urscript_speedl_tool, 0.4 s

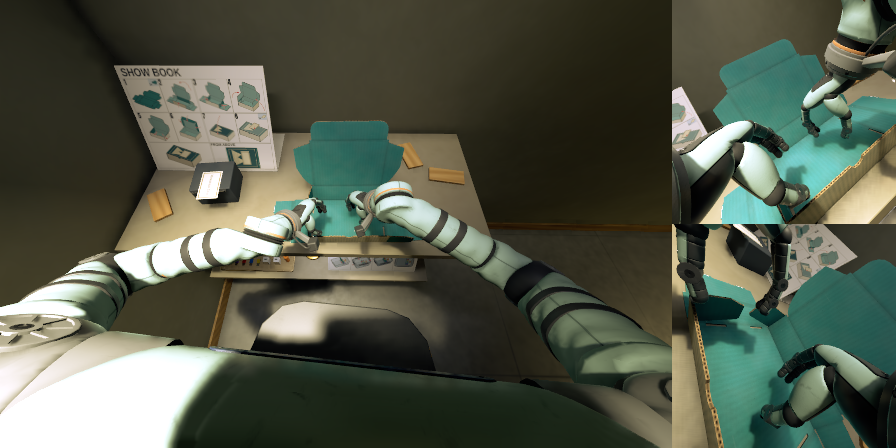R 53 553 327, -1 100 0, -49 -1 87, 40, tips 13 13 104, 18 65 105, 3 68 105. L -45 512 284, 38 92 10, -12 16 -98, 49, tips 13 -9 104, 18 -70 105, 3 -71 105. Base. Head 6 56. Camera 602, -1 88 47, 100 1 0

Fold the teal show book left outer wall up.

speedl(in_tool([0.052, -0.051, -0.075, -0.19, 0.28, 0.43]), a=5) # right
rq_move(177) # right
set_thumb([0.000, 0.006, 0.000]) # right
set_index([0.000, -0.011, 0.000]) # right
set_middle([0.000, -0.016, 0.001]) # right
speedl(in_tool([-0.143, -0.023, -0.052, 0.28, 0.43, -0.35]), a=5) # left
rq_move(100) # left
set_thumb([0.000, 0.000, 0.000]) # left
set_index([0.000, 0.000, 0.000]) # left
set_middle([0.000, 0.000, 0.000]) # left
set_base([0.000, 0.000, 0.000])
set_head([0.00, 0.00])
